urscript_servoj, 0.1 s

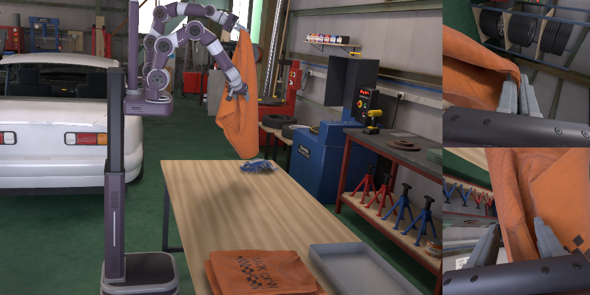R joints 11 9 38 95 80 47 -131, 514 -116 1323, 45 64 -62, -82 57 0, 56. L joints -23 -2 6 86 1 24 -90, 535 -16 1667, 83 -36 -42, 38 -16 91, 7. Torso joints 992. Base. Camera -106 -2235 1654, 23 93 -27, 97 -22 7
servoj([0.1973, 0.1603, 0.6602, 1.6653, 1.4026, 0.8201, -2.2818]) # right
rq_move(103) # right
servoj([-0.4058, -0.0297, 0.1033, 1.5079, 0.0091, 0.4180, -1.5766]) # left
rq_move(236) # left
set_torso([0.992])
set_base([0.000, 0.000, 0.0000])

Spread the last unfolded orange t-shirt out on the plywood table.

servoj([0.1771, 0.1775, 0.6672, 1.6473, 1.4246, 0.8061, -2.2891]) # right
rq_move(108) # right
servoj([-0.4061, -0.0310, 0.1035, 1.5090, 0.0099, 0.4169, -1.5777]) # left
rq_move(242) # left
